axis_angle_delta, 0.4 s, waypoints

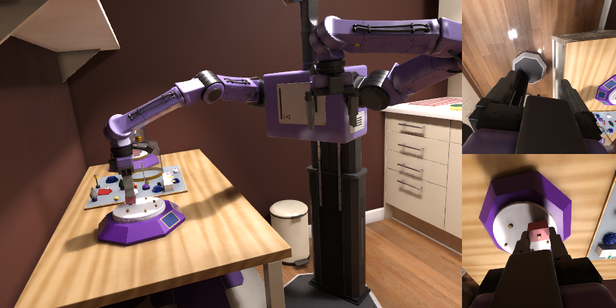R 659 -321 109, 1 0 -100, -40 -92 0, 41. L 357 251 304, 0 0 -100, 71 -71 0, 94. Base. Camera 1110 672 459, -66 -71 -24, -71 70 -10

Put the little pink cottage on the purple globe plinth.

right position: 0.6 0.1 -1.6; rotation: 0.98 0.19 -0.01 0.3; gripper: 3.1
left position: 0.4 -0.1 -0.1; rotation: 0.25 0.97 -0.01 0.3
base: 0.0 0.0 0.0
